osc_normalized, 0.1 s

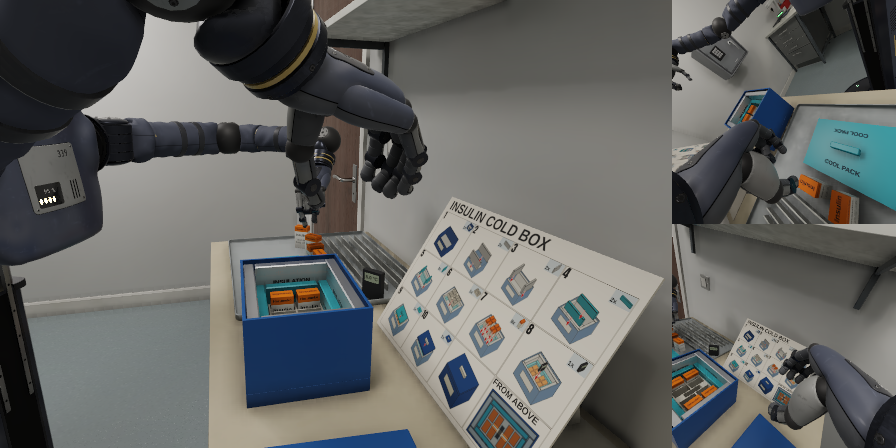R 685 -309 370, -5 47 -88, 78 57 26, 44, tips 15 17 124, 21 76 125, 4 76 125, -13 76 121, -27 79 109. L 529 313 160, 8 -8 -99, 26 96 -6, 22, tips 14 -21 124, 15 -73 125, 6 -43 74, -10 -40 66, -21 -39 59. Base. Camera 723 -670 435, -12 95 -27, 99 13 2

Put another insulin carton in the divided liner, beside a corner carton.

[0.000, 0.000, 0.000, 0.000, 0.000, 0.000, 0.10, 0.000, 0.000, 0.000, 0.000, 0.000, 0.000, 0.000, 0.000, 0.000, 0.000, 0.000, 0.000, 0.000, 0.000, 0.000, -0.017, 0.143, -0.028, 0.012, -0.015, -0.055, 0.53, 0.000, 0.000, 0.000, 0.000, 0.000, 0.000, 0.000, 0.000, 0.000, 0.000, 0.000, 0.000, 0.000, 0.000, 0.000, 0.000, 0.000, 0.000]
